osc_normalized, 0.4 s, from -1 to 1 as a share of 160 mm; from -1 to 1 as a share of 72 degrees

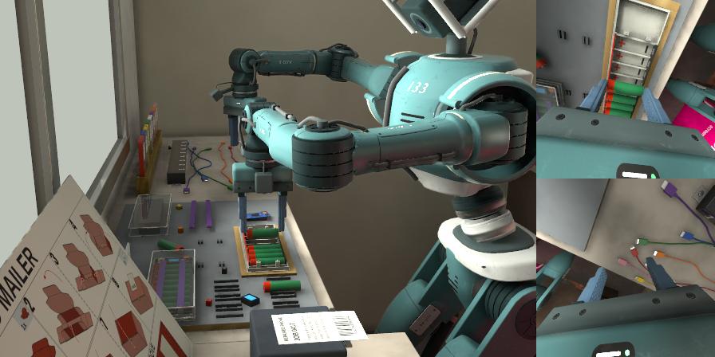R 403 -402 132, 0 0 -100, 67 -74 0, 70. L 403 27 66, 0 1 -100, -100 1 0, 62. Base. Camera 517 1170 485, -10 -96 -27, -99 11 0

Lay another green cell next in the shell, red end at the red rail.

[0.000, 0.000, 0.000, 0.000, 0.000, 0.000, -0.27, -0.003, -0.003, -0.021, 0.000, 0.000, 0.000, 0.06, 0.000, 0.000, 0.000]
